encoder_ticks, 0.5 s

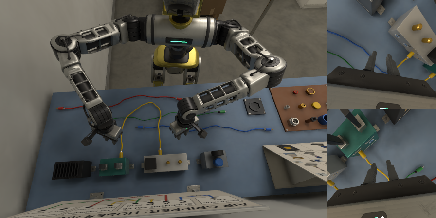R joints 112 45 -115 90 92 -74 61, 540 -273 982, 24 -10 -97, -31 -95 2, 28. L joints 111 17 -111 91 -82 73 -73, 492 43 981, 21 1 -98, 57 -81 11, 28. Torso joints 396. Base. Camera 654 -23 1670, -38 -4 -93, -8 100 -1
3319,2565,737,3072,3089,1203,2743,28,3308,2246,790,3084,1113,2875,1216,28,396,0,0,2048

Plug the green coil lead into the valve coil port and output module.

3353,2650,712,3176,3038,1141,2998,29,3368,2391,744,3285,1109,2922,1492,28,396,0,0,2048
